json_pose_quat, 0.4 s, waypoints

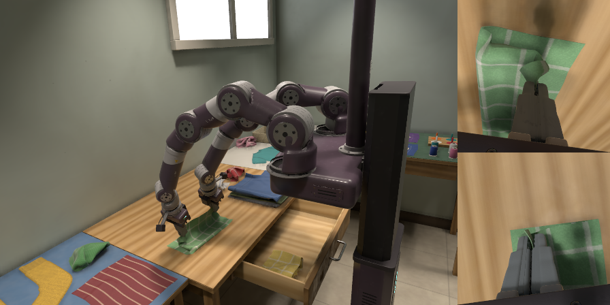R 504 -24 838, 17 -40 -90, -98 -2 -18, 6. L 505 184 838, 8 -33 -94, 100 1 8, 2. Base. Camera -233 898 1485, 54 -78 -32, -83 -55 -7
{"right": {"position": [0.504, -0.024, 0.838], "rotation": [0.082, 0.685, -0.694, 0.208], "gripper": 0.006}, "left": {"position": [0.505, 0.184, 0.838], "rotation": [0.148, 0.698, 0.695, -0.088], "gripper": 0.002}, "base": [0.000, 0.000, 0.000]}

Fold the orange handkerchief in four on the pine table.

{"right": {"position": [0.480, -0.024, 0.867], "rotation": [0.090, 0.682, -0.695, 0.209], "gripper": 0.001}, "left": {"position": [0.485, 0.188, 0.866], "rotation": [0.180, 0.688, 0.687, -0.151], "gripper": 0.000}}
